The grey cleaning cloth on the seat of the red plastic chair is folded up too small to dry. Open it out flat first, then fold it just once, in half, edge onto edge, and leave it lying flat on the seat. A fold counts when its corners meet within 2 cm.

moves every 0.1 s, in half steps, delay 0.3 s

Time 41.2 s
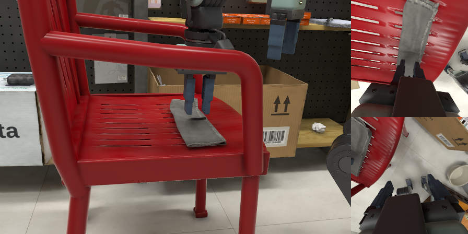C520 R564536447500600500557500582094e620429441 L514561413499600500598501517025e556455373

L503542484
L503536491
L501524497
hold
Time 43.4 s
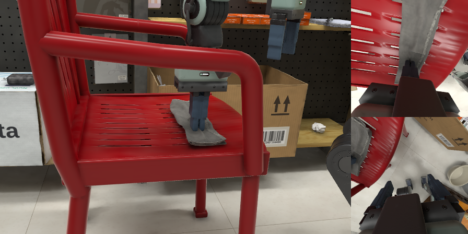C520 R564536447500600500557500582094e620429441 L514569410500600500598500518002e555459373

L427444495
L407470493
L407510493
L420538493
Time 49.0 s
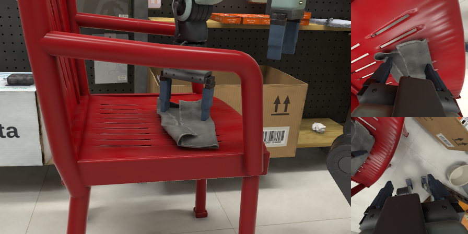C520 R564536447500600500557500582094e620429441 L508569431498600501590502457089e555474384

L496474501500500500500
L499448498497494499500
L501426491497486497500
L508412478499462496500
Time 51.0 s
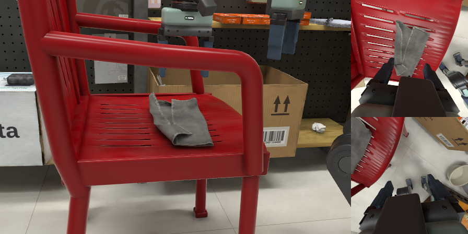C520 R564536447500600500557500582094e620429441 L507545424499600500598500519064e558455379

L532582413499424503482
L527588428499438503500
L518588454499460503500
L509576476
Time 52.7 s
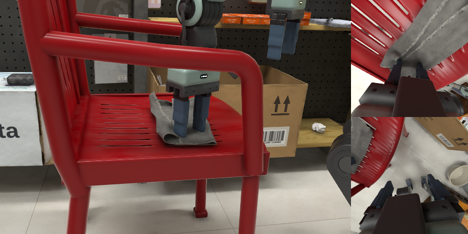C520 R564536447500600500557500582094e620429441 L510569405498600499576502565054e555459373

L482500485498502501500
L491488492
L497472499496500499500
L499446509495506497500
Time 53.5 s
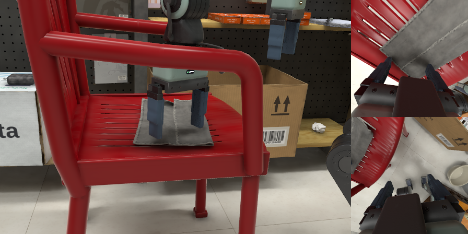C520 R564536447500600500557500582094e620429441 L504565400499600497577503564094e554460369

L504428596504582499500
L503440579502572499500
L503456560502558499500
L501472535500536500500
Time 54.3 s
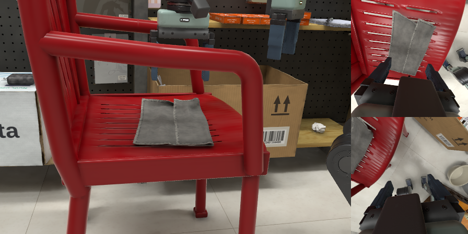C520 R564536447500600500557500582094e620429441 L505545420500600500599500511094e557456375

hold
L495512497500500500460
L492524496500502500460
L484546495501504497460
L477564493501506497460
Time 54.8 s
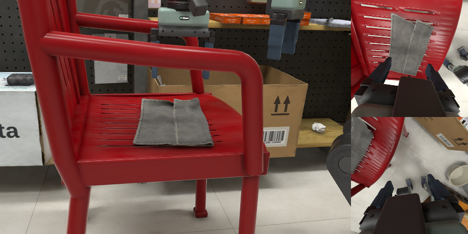C520 R564536448500600500557500582094e620429441 L505545421500600500600500509094e557456376

L474584492501508496460
L476596491501508496477
L483594493
L490584495
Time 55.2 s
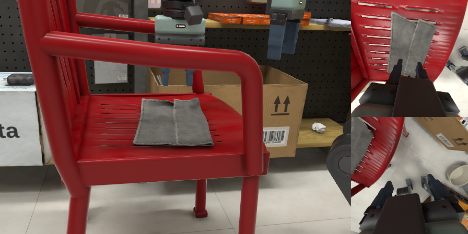C520 R564536447500600500557500582094e620429441 L503550420501600500600499507023e555460377

L495566497
L497548499
L498530501
hold
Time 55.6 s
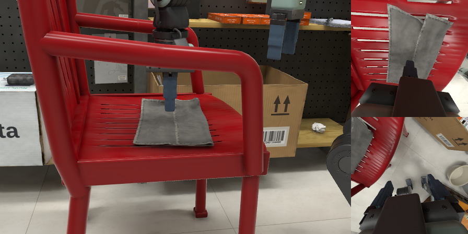C520 R564536447500600500557500582094e620429441 L500564419503600500600497504000e553473379

hold
hold
hold
L515502501500500500540
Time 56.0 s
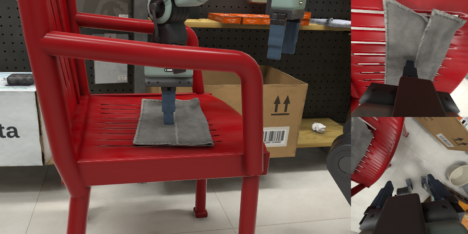C520 R564536447500600500557500582094e620429441 L500569419503600500600497504000e553478380

L532502502500500500540
L547502501500500500540
L551502500500500500540
L555502501499500498540
L551502502499500498523
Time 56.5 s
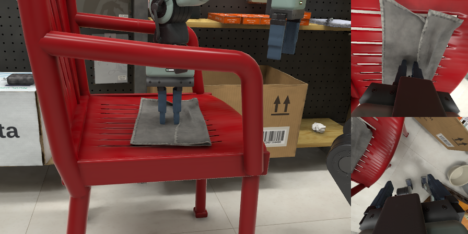C520 R564536447500600500557500582094e620429441 L501569419503600500600497504034e553476380

L540502501
L525500500
L515492499500500500500
L506478500
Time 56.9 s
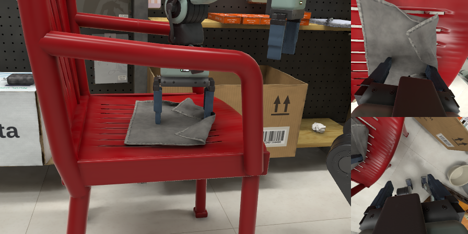C520 R564536447500600500557500582094e620429441 L508569419502600500600498504094e554469378

L503458501501500502500
L501436502499496504500
L506414504499486504500
L513400506499474503500
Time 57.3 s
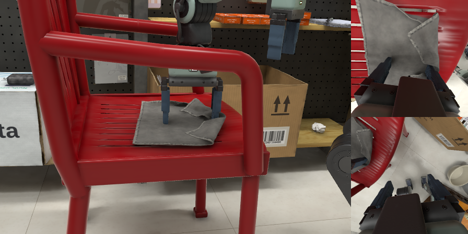C520 R564536447500600500557500582094e620429441 L511569419502600500600498504094e554466377

L517398507500462500500
L519404506500454500500e523432488
L515422506500458500500
L512442504500466500500
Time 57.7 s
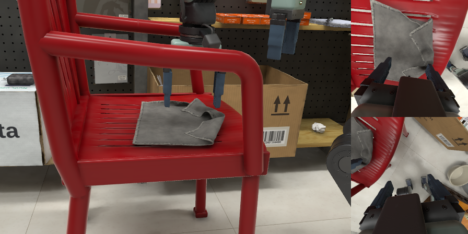C520 R564536448500600500557500582094e620429441 L512558420500600500600500509094e556457376

L508466504
hold
L501492502500496500500
hold
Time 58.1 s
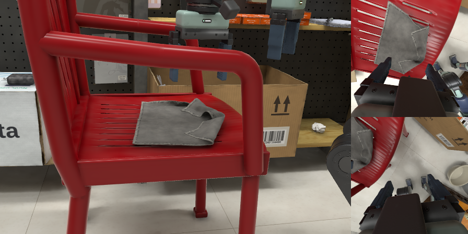C520 R564536447500600500557500582094e620429441 L514545421500600500595500530094e560448375

hold
hold
L499508496500510500460
L496516493499522498460
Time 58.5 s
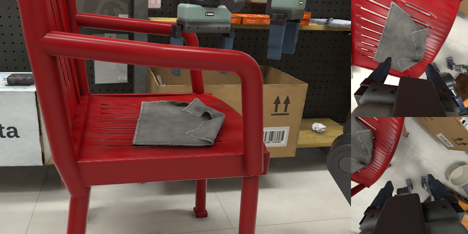C520 R564536447500600500557500582094e620429441 L515543421500600500594500534094e560446375

L492532484499546498460
L488544477499566498460
L486556471499584498460
L485566467499594496460
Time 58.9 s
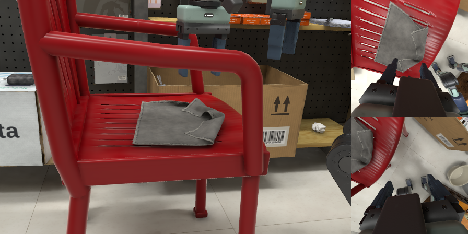C520 R564536447500600500557500582094e620429441 L515544421500600500596500529054e560447374

L482572466499600496460
L482578466499598496473
L487582475501578497500
L492584484502552499500
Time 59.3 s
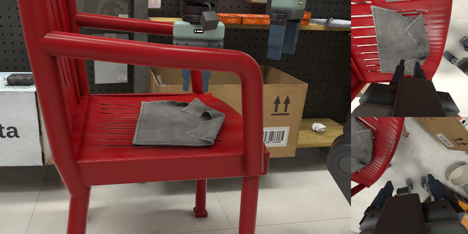C520 R564536448500600500557500582094e620429441 L513552417501600499599499488015e557452372

L497574491
L499558496500512500500
L499536496
L499520498
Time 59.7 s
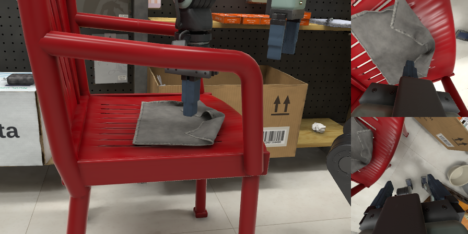C520 R564536447500600500557500582094e620429441 L511564413502600499587497451000e554461370

hold
hold
hold
L514502491500500500540
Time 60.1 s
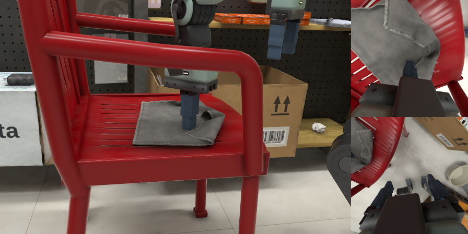C520 R564536447500600500557500582094e620429441 L510569412502600499585497448000e553466371

L527502485500500500540
L539502477500500500540
L544502473500500500540
L547502472499498498540
L546502472499500498519
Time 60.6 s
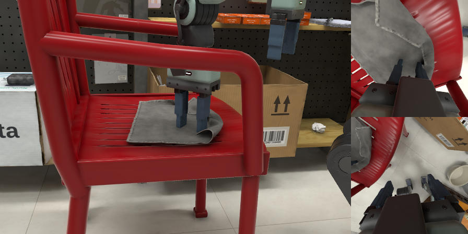C520 R564536447500600500557500582094e620429441 L512569411502600499585498448046e553465370

L535502480
L523500486
L511488494497498499500
L504472499496496499500
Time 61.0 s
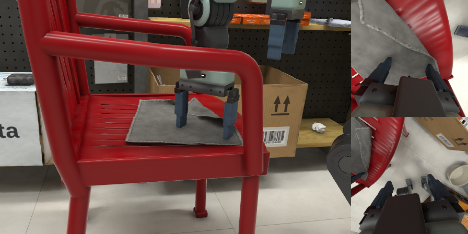C520 R564536448500600500557500582094e620429441 L518569408502600499585498448094e554460368

L499444509496488501500
L494422521497474503500
L487418538501450504500
L480424555504426505500
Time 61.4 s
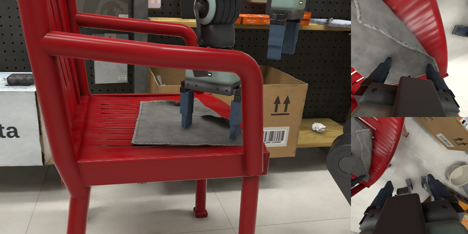C520 R564536447500600500557500582094e620429441 L520567406502600498586497449094e554457367

L478436562505408503500
L477442563505400503500e511488534
L479448558503400501500e509494535
L482454552503404501500
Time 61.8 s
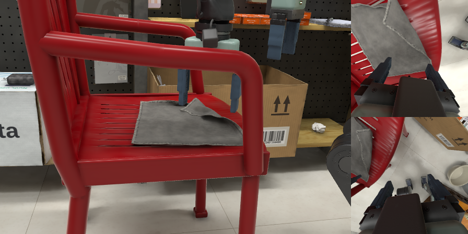C520 R564536447500600500557500582094e620429441 L519556412500600499596499472094e557450369

L485462543500420500500
L490472533500438500500
L494482519500462500500
hold
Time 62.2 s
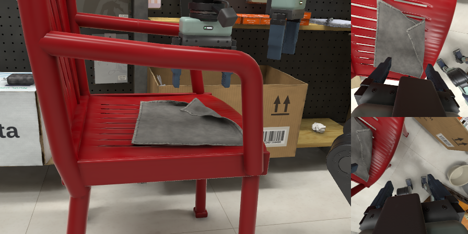C520 R564536447500600500557500582094e620429441 L515548420500600500598500522094e559449374

hold
hold
hold
hold
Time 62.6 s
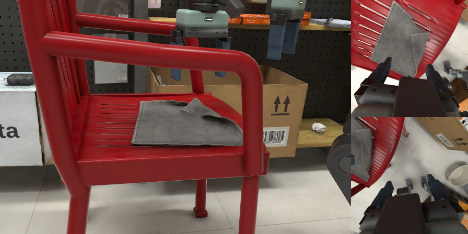C520 R564536448500600500557500582094e620429441 L514545423500600500591500542094e560449377

L497510505500494500460
L493522511501488497460
L485544520501478497460
L480564528501470497460
L475582532501464497460
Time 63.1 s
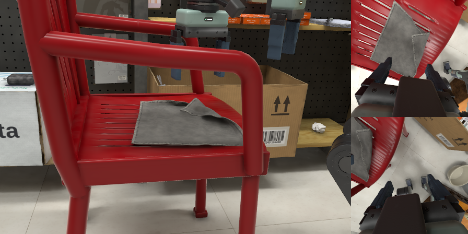C520 R564536447500600500557500582094e620429441 L514546424500600500590500543076e560449377

L475594534501464497477
L481594525501472497500
L488586515502482499500
L494568506
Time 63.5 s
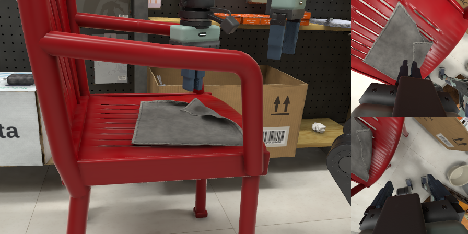C520 R564536447500600500557500582094e620429441 L511555428501600501583498556000e558457382

L498550501
L500530500
hold
hold
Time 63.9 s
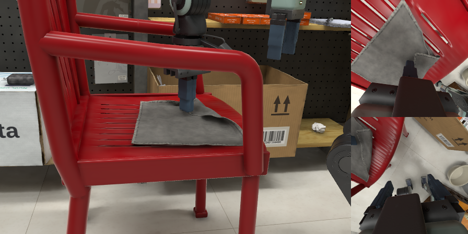C520 R564536447500600500557500582094e620429441 L509567430502600501577497564000e556469386

hold
L512502511500500500540
L523502520500500500540
L535502528500500500540
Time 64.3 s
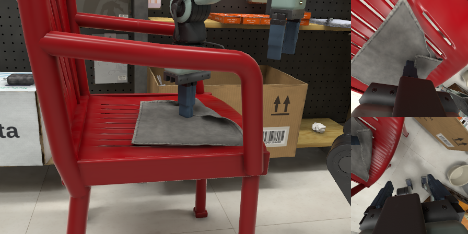C520 R564536448500600500557500582094e620429441 L509569430502600502576497564000e556471387

L538502532500500500540
L541502535499500498539
L540502531
L532502525
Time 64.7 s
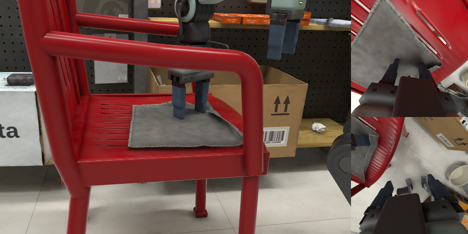C520 R564536447500600500557500582094e620429441 L512569433501600502576498565070e557470388

L522500516
L511488507500502500500
L505470503500500500500
L503442497499494503500
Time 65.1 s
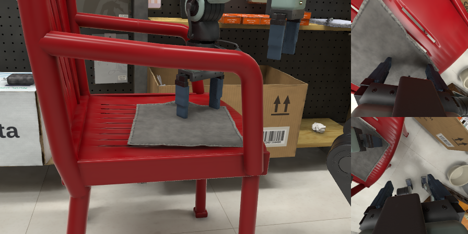C520 R564536447500600500557500582094e620429441 L517569437502600501576498565094e558468391

L507414489499486503500
L516396473497464503500
L525384456498442501500
L532384445498422501500
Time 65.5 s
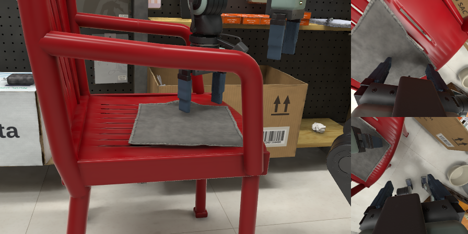C520 R564536448500600500557500582094e620429441 L518565437501600501576499565094e559465391

L535390440500408500500
L534402442500402500500
L530414446500404500500
L525434456499418498500
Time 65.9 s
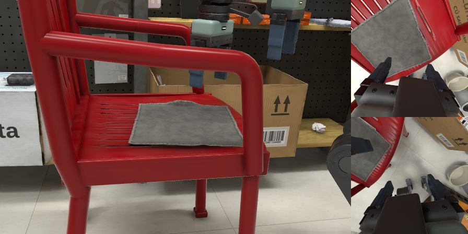C520 R564536448500600500557500582094e620429441 L522548432500600500555500584094e562449386

L518450466499438498500
L512472479499462498500
L508484491
L503494497500492500500
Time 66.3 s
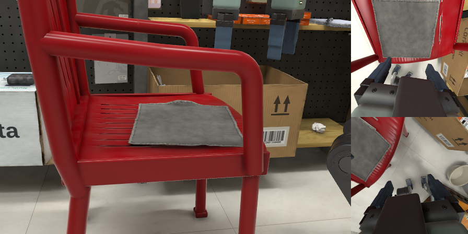C520 R564536447500600500557500582094e620429441 L526535424499600500510500599094e569435380

hold
L500500500
hold
L498502501500500500460
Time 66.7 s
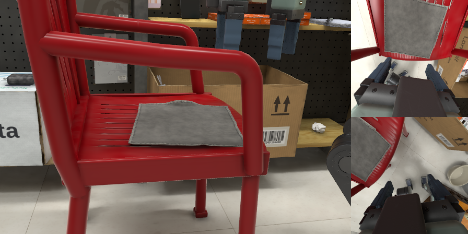C520 R564536447500600500557500582094e620429441 L527533422500600500498500600094e571431378

L494508506500500500460
L487518517500500500460e484524509
L475538532500500500468
L463554546
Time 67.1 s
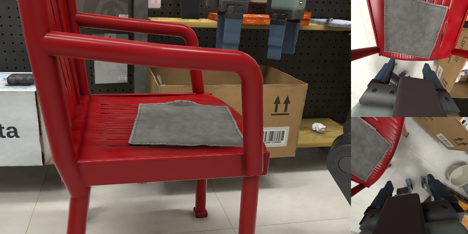C520 R564536447500600500557500582094e620429441 L527533422500600500498500600061e571431378

L451570561
L443582570
L439588575
L437592578
